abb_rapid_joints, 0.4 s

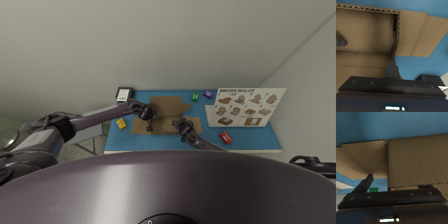R joints 4 27 -57 88 23 -47 44, 455 -110 25, 61 -1 -79, 2 100 0, 110. L joints 46 36 -83 91 -45 -49 120, 478 111 81, 38 0 -93, 1 100 0, 0. Torso joints 905. Base. Camera 119 -1 798, 48 -1 -88, -2 -100 0
T_ROB_R: MoveAbsJ [4.2,26.9,-57.5,88.1,22.8,-46.8,44.5], vmax, fine, tool0;
T_ROB_R: g_MoveTo 109.5;
T_ROB_L: MoveAbsJ [45.7,35.6,-82.9,91.4,-44.8,-49.2,119.7], vmax, fine, tool0;
T_ROB_L: g_MoveTo 0.0;
Set_torso [905.0];
Set_base [0.0,0.0,0.0];

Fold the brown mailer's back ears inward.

T_ROB_R: MoveAbsJ [4.4,26.7,-58.3,87.5,24.1,-46.3,44.0], vmax, fine, tool0;
T_ROB_R: g_MoveTo 69.5;
T_ROB_L: MoveAbsJ [45.7,35.4,-83.0,91.0,-44.6,-48.9,119.5], vmax, fine, tool0;
T_ROB_L: g_MoveTo 0.3;
Set_base [0.1,0.0,0.0];
